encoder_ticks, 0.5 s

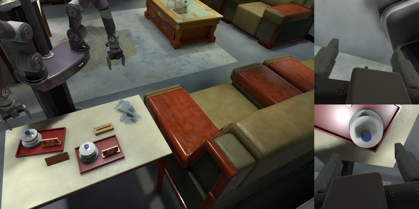R joints 75 -6 54 114 1 18 -57, 123 -417 812, 0 1 -100, -32 -95 -1, 94. L joints 17 10 28 130 1 12 -50, 295 261 825, 1 0 -100, -53 -85 -1, 94. Torso joints 621. Base. Camera 1052 -754 1692, -27 65 -71, 90 43 5
2899,1975,2667,3350,2059,2255,1396,94,2246,2159,2365,3526,2057,2183,1476,94,621,0,0,2048

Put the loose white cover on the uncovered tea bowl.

done
